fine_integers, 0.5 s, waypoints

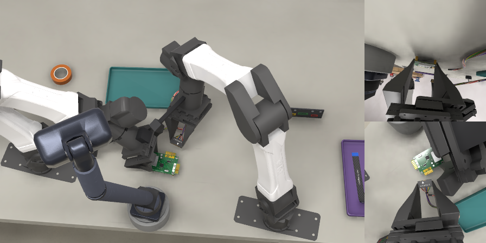R 177 -26 61, -29 3 -96, 24 97 -4, 31. L 126 32 17, 1 -69 -73, 100 2 -1, 49. Camera -443 -225 1396, 44 13 -89, 25 -97 -2
17742,-2577,6063,-3501,-28190,91,3119,12588,3199,1701,17544,18020,-7101,4886

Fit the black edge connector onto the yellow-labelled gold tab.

16990,-2214,3108,-2723,-26884,11,2119,12897,3513,1648,19719,16157,-8176,3886
